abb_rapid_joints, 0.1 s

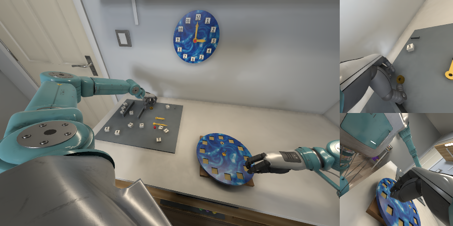R joints 79 16 -72 58 128 -87 -91, 486 -13 80, -24 33 -91, -53 74 41, 0, tips 15 41 124, 21 51 125, 4 50 125. L joints 80 87 -93 82 83 -30 15, 483 603 18, 0 0 -100, -97 -24 0, 26, tips 16 -19 106, 16 -76 108, 6 -44 74. Torso joints 240. Base. Head 47 41. Camera 154 62 502, 52 55 -66, 73 -68 0
T_ROB_R: MoveAbsJ [79.0,16.3,-72.1,57.5,127.6,-86.7,-90.5], vmax, fine, tool0;
T_ROB_R: g_MoveTo 0.0;
T_ROB_R: Set_thumb [14.7,40.7,123.9];
T_ROB_R: Set_index [21.2,50.7,125.4];
T_ROB_R: Set_middle [4.1,49.6,124.5];
T_ROB_L: MoveAbsJ [80.2,87.4,-92.9,82.4,82.8,-30.4,14.8], vmax, fine, tool0;
T_ROB_L: g_MoveTo 26.1;
T_ROB_L: Set_thumb [16.1,-18.7,106.2];
T_ROB_L: Set_index [16.4,-75.8,107.7];
T_ROB_L: Set_middle [6.4,-43.7,74.2];
Set_torso [240.0];
Set_base [0.0,0.0,0.0];
Set_head [46.9,41.0];

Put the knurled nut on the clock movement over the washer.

T_ROB_R: MoveAbsJ [79.0,16.3,-72.1,57.6,127.6,-86.7,-90.5], vmax, fine, tool0;
T_ROB_R: Set_thumb [15.3,43.5,122.9];
T_ROB_R: Set_index [20.9,48.0,124.7];
T_ROB_R: Set_middle [4.1,49.1,124.3];
T_ROB_L: MoveAbsJ [78.9,86.7,-93.6,82.2,80.6,-28.9,17.3], vmax, fine, tool0;
T_ROB_L: g_MoveTo 26.2;
T_ROB_L: Set_thumb [16.0,-18.6,106.1];
T_ROB_L: Set_index [16.0,-76.1,107.3];
T_ROB_L: Set_middle [6.4,-43.9,74.6];
Set_base [0.0,0.1,0.0];
